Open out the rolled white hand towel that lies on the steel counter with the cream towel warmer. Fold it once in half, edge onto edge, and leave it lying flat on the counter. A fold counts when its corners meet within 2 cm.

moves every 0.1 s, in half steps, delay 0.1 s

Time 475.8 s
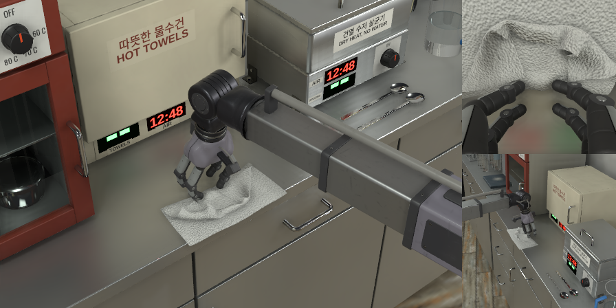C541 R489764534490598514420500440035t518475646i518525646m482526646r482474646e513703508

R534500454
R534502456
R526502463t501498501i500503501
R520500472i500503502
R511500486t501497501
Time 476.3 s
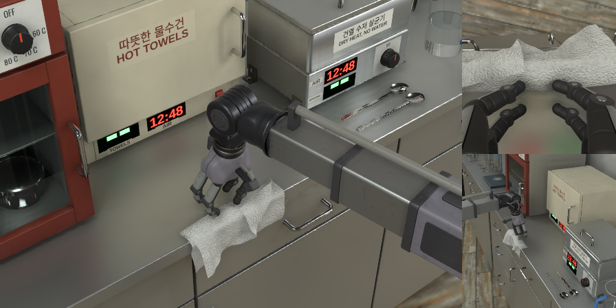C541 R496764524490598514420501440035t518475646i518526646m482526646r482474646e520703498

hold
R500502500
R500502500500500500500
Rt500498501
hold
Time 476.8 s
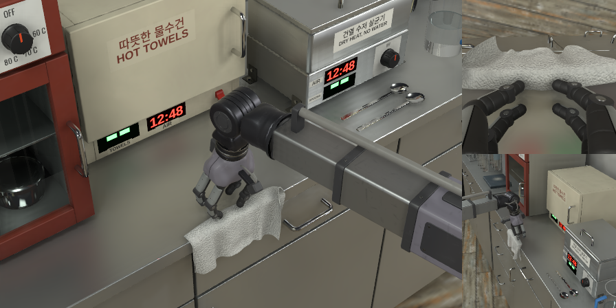C541 R496764523490599514420500440036t518474646i518525646m482526646r482474646e521703498

hold
Ri500504501
hold
hold
Ri500504502
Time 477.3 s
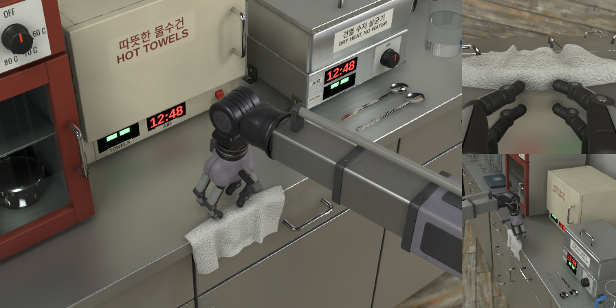C541 R497764523491599513420500440036t518474646i518526646m482526646r482474646e521703498

hold
hold
hold
Rt501497501
hold
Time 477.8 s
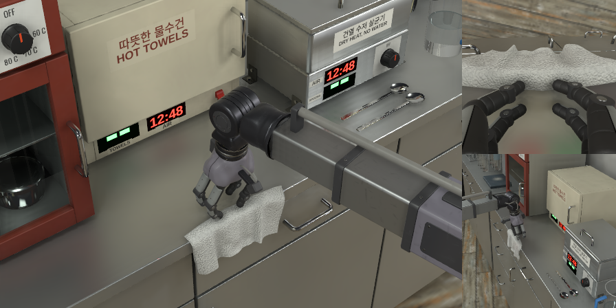C541 R497764523491599513420500440036t518474646i518526646m482526646r482474646e520703498

hold
hold
Rt501497502
Ri500504503
hold
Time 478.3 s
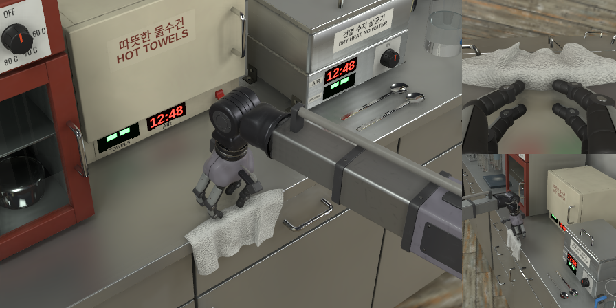C541 R497764523491599513420501440036t518474647i518526646m482526646r482474646e520703498

hold
Ri500505502
hold
hold
hold
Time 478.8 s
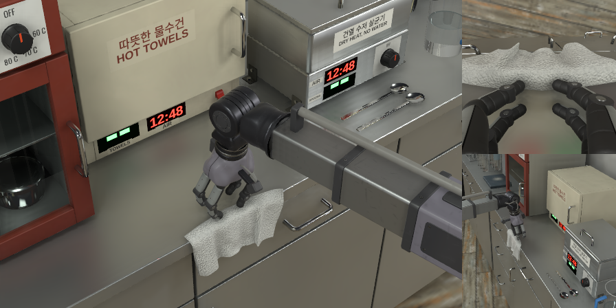C541 R497764523491599513420500440036t518474647i518526647m482526646r482474646e520703498

Rt501496501
hold
hold
hold
hold
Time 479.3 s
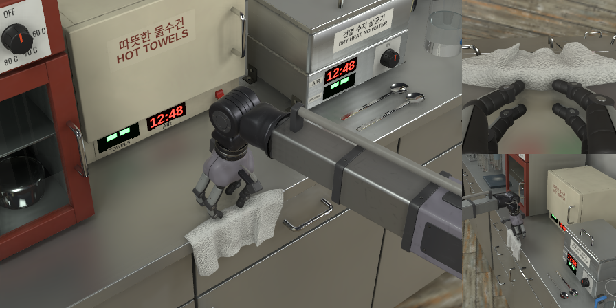C541 R497764523491599513420500440036t519474647i518526646m482526646r482474646e520703498

Ri500506502
hold
hold
Rt500496501
hold
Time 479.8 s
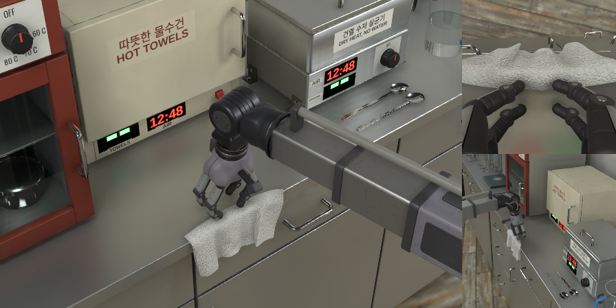C541 R497764523491599513420500440036t519474646i518526646m482526646r482474646e520703498

hold
R486500520
R471500539i500506503
R463502552502500502500
R461502551t500499501i500502501m500499500r500501500
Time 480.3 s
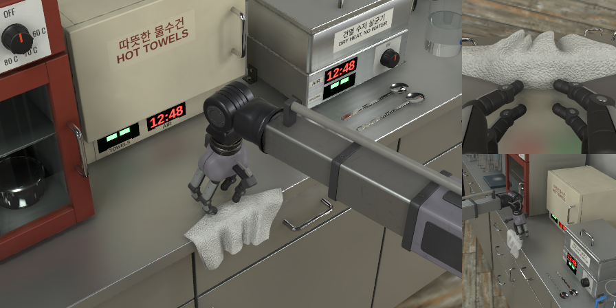C541 R492764529491599512420500440039t519472647i518527647m482526646r482474646e516703505

R461502551t500505499i500493499m500493499r500507499
R461502551t500509498i500488497m500488497r500512497
R461502551i500487497m500489497r500512497
R463500550i500493499m500494499r500506499
R466498546502500500500t500501501i500498500m500499501r500501501
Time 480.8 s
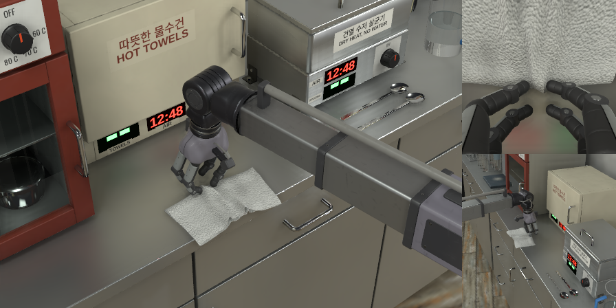C541 R483764542491599513420500440017t519482644i518515644m482515644r482485644e506703517

R466498546i500501501m500501501r500498501
R466500546i500502501m500502501r500498501
R466500546500500502500
R472500535t499499501r500499501
R480500527i500502501m500501501r500499501
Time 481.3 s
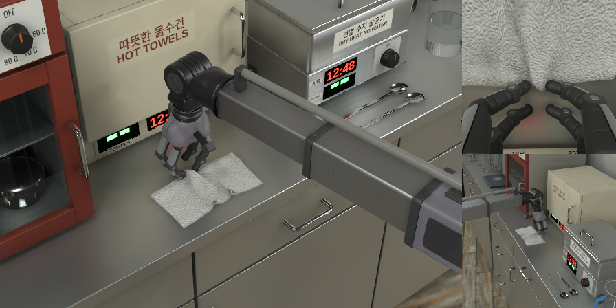C541 R474764553491599512420500440018t519483645i518516645m482517645r482483645e498703528

R489500514m500501501r500499501
R497500505t500498501
R503500496
R506500491
R508500489
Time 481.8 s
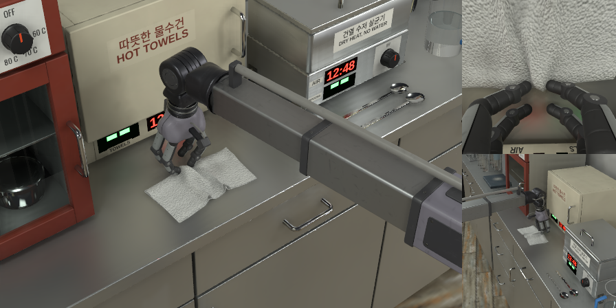C541 R474764554491599512420500440018t518483645i518517646m482518646r482482646e497703529

R508500489
R506500493
hold
R500500498
hold
R500500498502500500500
R503494496514500509500
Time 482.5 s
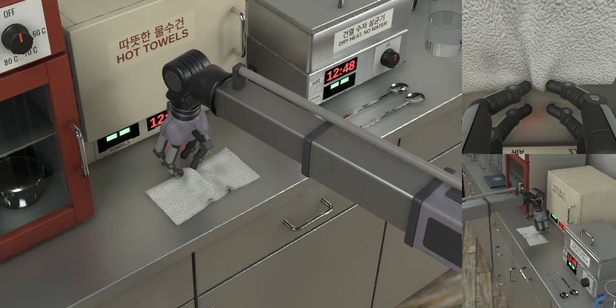C541 R475764553491599513420500440018t518483645i518517646m482518646r482482646e498703527

R503486495527500520500t500497501i500502501m500501500r500499500
R506476491530500525500t500488503i500512503m500511502r500489502
R511470486532500525500t500470503i500530503m500530503r500470503
R527466467532500525500t500461500i500541500m500541500r500458500
R544462446532500523500t500467498i500535498m500535498r500465498
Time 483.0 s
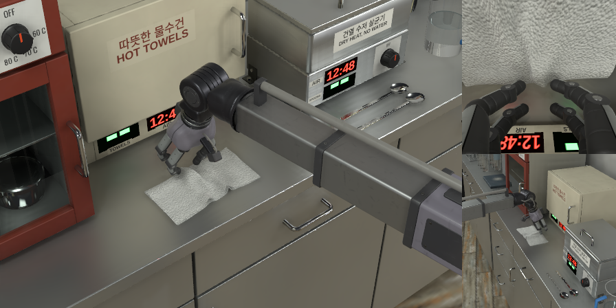C541 R476758551473590536420500440057t518462649i518535649m482535649r482465649e513703509

R558462428528500520500
R564466417523500517500
R569470414520500514500
R566472418516500513500m500501500
R553478431512500511500
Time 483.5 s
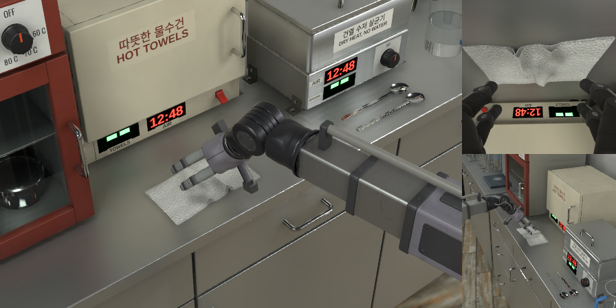C541 R492748530460574554420500440110t518437647i518563647m482563646r482438647e538703478

R538486453509500506500
R519494477
R506500493
hold
hold
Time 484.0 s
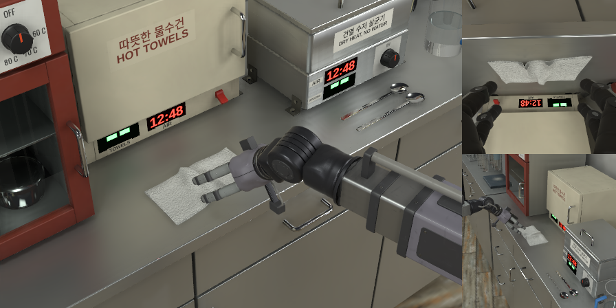C541 R499746521457569558420500440110t518437646i518563647m482563647r482437647e545703470

R482518527489500492500t500504500i500497500m500497500r500503500
R462536555479500483500t500509500i500492500m500491500r500509500
R453544568474498478500t500506501i500496501m500496501r500504501
R456544562472498476500t500513502i500481502m500481502r500519502
R460542553470498475500t500499500i500497500m500497500r500503500
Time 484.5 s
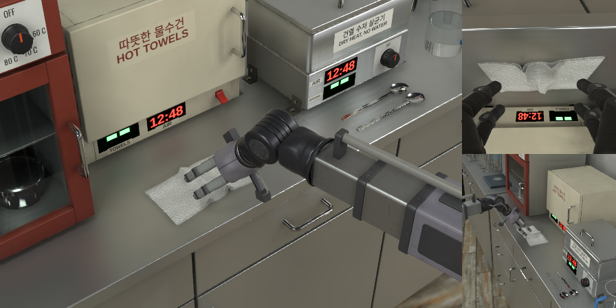C541 R492753532466582546420501440098t518444647i518557647m482557647r482443647e529703490

R468540544468498475500t500499499i500498499m500498499r500502499
R479534530466498475500t500497499i500503499m500503499r500497499
R489528516466500475500t500502499i500501499m500501499r500499499
R494522507466500475500t500509501i500486500m500485500r500515500
R497516504466500475500t500521499i500470497m500470497r500530497
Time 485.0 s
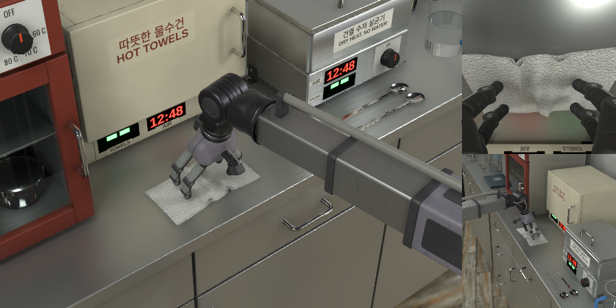C541 R486763540486597519421501438090t518447647i518552647m482552647r482449647e511703514

R499508504472500480500t501500500i500501500m500502500r500497500
R499506504480500486500t500495499i500508500
R498504502491500492500t500489500i500519501
Rt500493500i500516500m500511500r500486500
Rt500499500i500511499m500508499r500489499
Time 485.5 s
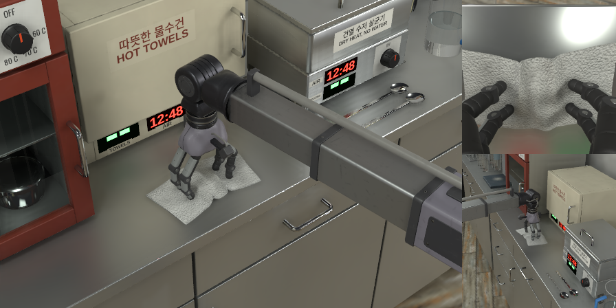C541 R486764540500600500421500438088t518447646i518551647m482548646r482452646e504703523

Rt500501500m500507500
Ri500504500m500506500r500493500
Ri500501500m500506500r500493500
Rt500501500
Rt500502500i500498500
Ri500497500
Rt501500500i500498500m500508500r500492500
Rt500493501i500504501m500515500r500485500
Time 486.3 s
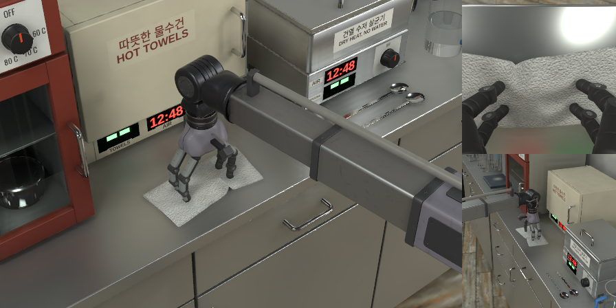C541 R486764540500600500421500438093t518448646i518556646m482551646r482448646e504703523

Rt500488500i500509500m500520499r500480499
Rt500488499i500509500m500521498r500479498
Rt500492499i500508500m500522497r500480497
Rt500499500i500501500m500523496r500479496
Rt500502501i500497501m500525496r500478496
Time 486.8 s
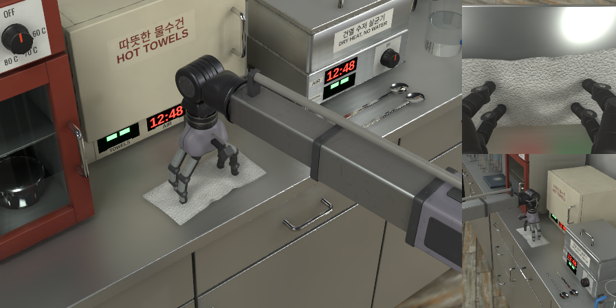C541 R487764540499600501421500438116t519434646i518566646m482554648r482444648e504703523

R498504502t500503500i500496500m500526494r500478495
Rt500502500m500528494r500477494
Rm500529493r500475494
Rm500502499r500489496
Rt500508501i500490502m500484505r500512504
